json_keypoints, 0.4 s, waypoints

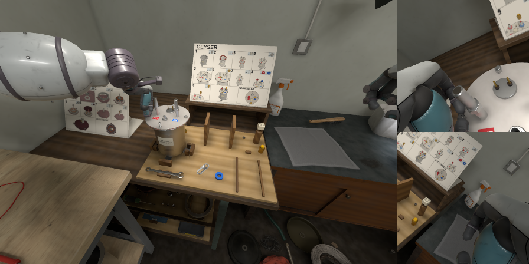R 637 -386 371, 0 1 -100, 98 19 0, 11, tips 24 36 133, 26 80 136, 9 54 93. L 738 333 224, 0 0 -100, -94 -33 0, 3, tips 24 -38 134, 27 -68 136, 9 -54 93. Base. Head 11 40. Camera 226 16 582, 76 14 -64, 19 -98 0
{"right": {"points": [637.0, -386.7, 490.7, 622.1, -388.7, 370.7, 652.3, -382.8, 370.8], "thumb": [23.9, 36.2, 133.0], "index": [26.2, 80.4, 135.6], "middle": [8.7, 54.4, 93.0]}, "left": {"points": [737.7, 332.4, 344.2, 727.2, 329.2, 224.2, 748.5, 336.6, 224.2], "thumb": [23.9, -38.3, 133.6], "index": [27.5, -68.4, 136.2], "middle": [9.0, -54.1, 92.6]}, "base": [0.0, 0.0, 0.000], "head": [0.189, 0.694]}

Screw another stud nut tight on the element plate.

{"right": {"points": [638.0, -385.9, 490.5, 622.3, -388.6, 370.6, 652.9, -382.6, 370.5], "thumb": [23.8, 36.1, 133.0], "middle": [8.7, 54.4, 92.5]}, "left": {"points": [737.1, 332.9, 343.3, 727.8, 329.7, 223.3, 746.7, 336.3, 223.3], "thumb": [26.0, -55.9, 125.5], "index": [30.5, -55.6, 126.7], "middle": [8.9, -54.1, 88.6]}, "base": [0.0, 0.1, 0.001]}
